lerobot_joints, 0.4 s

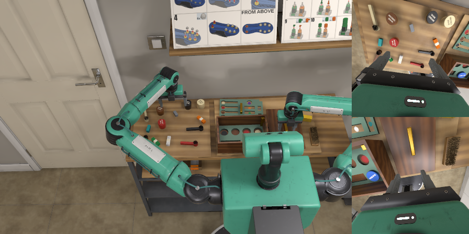R joints 99 47 -102 121 -87 82 -104, 482 -183 133, 0 1 -100, -4 -100 -1, 57. L joints 112 55 -112 93 102 -85 36, 618 366 197, 0 0 -100, 0 -100 0, 110. Torso joints 588. Base. Camera -534 214 1637, 59 8 -80, 1 -100 -9
{"right_j1.pos": 99.2, "right_j2.pos": 47.3, "right_j3.pos": -101.6, "right_j4.pos": 121.4, "right_j5.pos": -87.3, "right_j6.pos": 82.1, "right_j7.pos": -104.3, "right_grip.pos": 52, "left_j1.pos": 111.6, "left_j2.pos": 54.7, "left_j3.pos": -111.6, "left_j4.pos": 93.2, "left_j5.pos": 102.1, "left_j6.pos": -85.5, "left_j7.pos": 35.7, "left_grip.pos": 100, "t1.pos": 587.6, "forward.pos": 0.0, "left.pos": 0.0, "turn_left.pos": 0.0}

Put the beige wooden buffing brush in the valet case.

{"right_j1.pos": 98.6, "right_j2.pos": 59.0, "right_j3.pos": -105.6, "right_j4.pos": 120.5, "right_j5.pos": -90.6, "right_j6.pos": 80.4, "right_j7.pos": -115.7, "right_grip.pos": 52, "left_j1.pos": 111.8, "left_j2.pos": 54.6, "left_j3.pos": -111.6, "left_j4.pos": 93.2, "left_j5.pos": 102.1, "left_j6.pos": -85.6, "left_j7.pos": 35.7, "left_grip.pos": 100, "t1.pos": 586.0, "forward.pos": 0.0, "left.pos": 0.0, "turn_left.pos": 0.0}
